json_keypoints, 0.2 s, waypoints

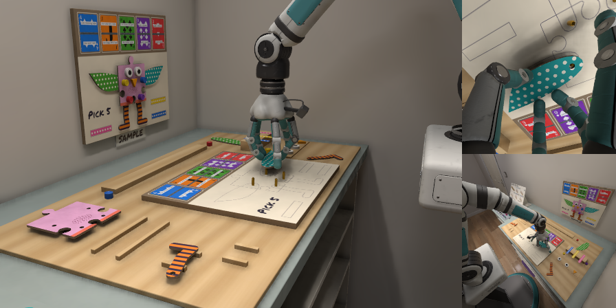R 507 -57 58, 0 0 -100, 98 17 0, 37, tips 0 -27 147, 97 -31 141, 15 22 146, -15 22 146, -98 -31 141. Base. Camera 171 903 336, 40 -88 -27, -91 -42 0
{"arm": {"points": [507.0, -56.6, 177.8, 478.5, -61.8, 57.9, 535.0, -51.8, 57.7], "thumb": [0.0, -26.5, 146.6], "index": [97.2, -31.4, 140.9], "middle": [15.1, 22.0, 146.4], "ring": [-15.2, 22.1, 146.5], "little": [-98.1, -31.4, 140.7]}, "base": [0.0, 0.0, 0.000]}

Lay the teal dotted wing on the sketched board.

{"arm": {"points": [510.6, -55.6, 161.4, 489.2, -59.6, 41.5, 531.0, -52.1, 41.3], "thumb": [0.0, -23.4, 145.1], "index": [97.9, -31.6, 140.7], "middle": [13.9, 18.8, 144.9], "ring": [-14.6, 19.4, 145.2], "little": [-99.5, -32.3, 139.7]}, "base": [-0.2, -0.7, 0.000]}
